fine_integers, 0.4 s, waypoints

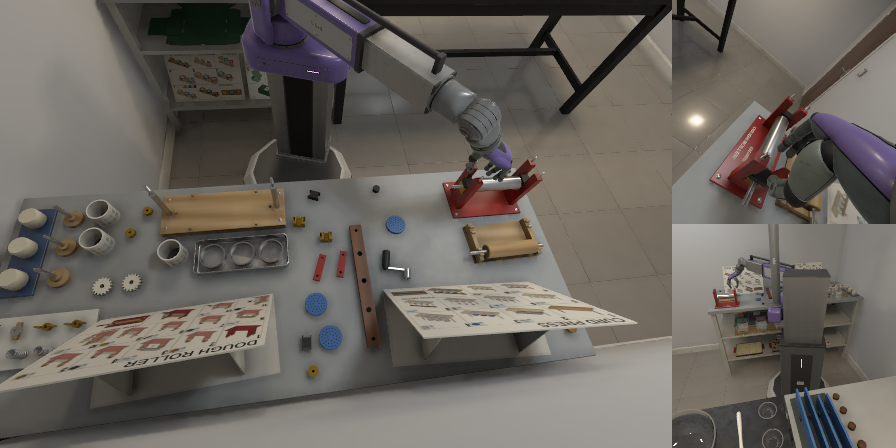R 423 626 1028, 0 -1 -100, -23 97 -1, 35, tips 14 22 122, 21 72 123, 4 73 122, -13 85 120, -28 86 105. Base. Camera 992 273 1705, -44 -1 -90, -16 98 7
42300,62559,102770,3623,-31162,163,3490,1449,2243,12196,2127,7214,12311,390,7251,12249,-1258,8511,11956,-2803,8588,10524,0,0,0

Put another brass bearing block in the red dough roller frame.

42316,62555,104826,3623,-31160,172,3553,1466,2231,12226,2125,7201,12310,381,7173,12243,-1256,8040,11957,-2808,8085,10691,-22,7,-1
